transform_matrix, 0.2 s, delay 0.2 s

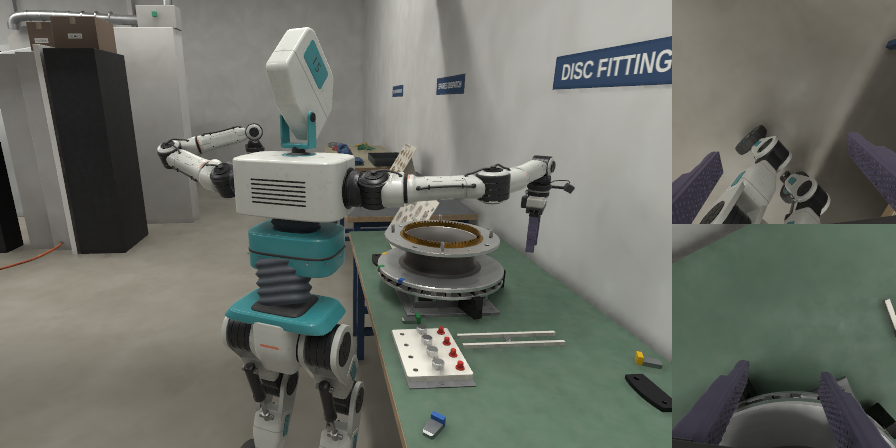R 387 -677 208, 0 0 -100, -99 16 0, 72. L 304 292 300, 0 0 -100, 85 -53 0, 128. Base. Camera -1063 -555 665, 89 35 -28, 36 -93 -1
right matrix: -0.163 -0.987 -0.001 0.387 -0.987 0.163 0.000 -0.677 0.000 0.001 -1.000 0.208; gripper: 0.072
left matrix: 0.533 0.846 -0.001 0.304 0.846 -0.533 -0.004 0.292 -0.004 0.001 -1.000 0.300; gripper: 0.128
base: 0.000 0.000 0.000

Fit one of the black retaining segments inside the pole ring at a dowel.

right matrix: -0.163 -0.987 0.002 0.385 -0.987 0.163 0.001 -0.679 -0.001 -0.002 -1.000 0.208
left matrix: 0.533 0.846 -0.003 0.304 0.846 -0.533 -0.002 0.290 -0.003 -0.001 -1.000 0.300
base: 0.013 0.000 0.055
